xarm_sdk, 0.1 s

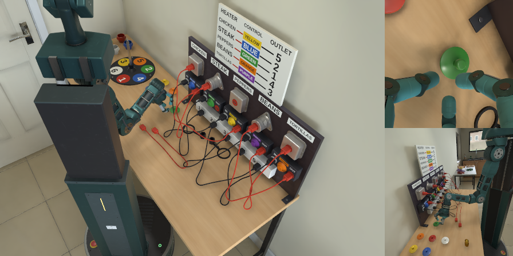R 462 -226 62, 26 -41 -87, -51 -83 24, 26, tips 0 -22 151, 16 9 150, -20 11 150. Base. Camera -856 -376 1308, 68 0 -73, 2 -100 1
arm.set_servo_cartesian([462.2, -225.9, 62.4, 164.5, -25.0, -24.8])
arm.set_gripper_position(147)
arm.move_thumb(0.0, -22.4, 151.2)
arm.move_index(15.8, 9.1, 150.2)
arm.move_middle(-19.5, 11.3, 150.5)
base.move(0.0, 0.0, 0.0)

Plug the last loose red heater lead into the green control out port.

arm.set_servo_cartesian([457.0, -218.0, 66.4, 164.5, -24.9, -24.8])
arm.set_gripper_position(179)
arm.move_thumb(0.0, -24.4, 152.2)
arm.move_index(21.8, 12.1, 152.3)
arm.move_middle(-21.5, 12.3, 152.5)
base.move(0.1, 0.0, 0.0)
